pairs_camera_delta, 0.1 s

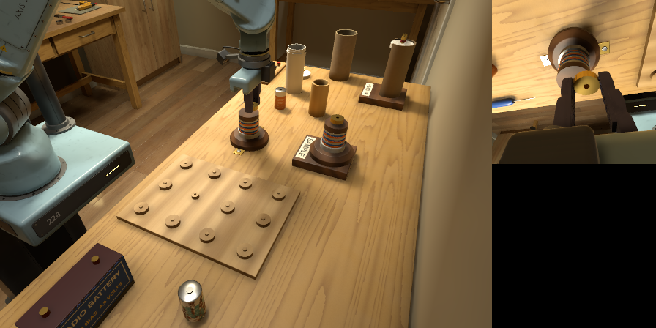R 21 -147 741, 3 77 63, -45 58 -68, 27. Camera 473, -2 -78 -63

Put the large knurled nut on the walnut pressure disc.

position x=-8 y=-12 z=+19 rotation rx=+0.1 ry=-0.1 rz=+0.0 grip=-10
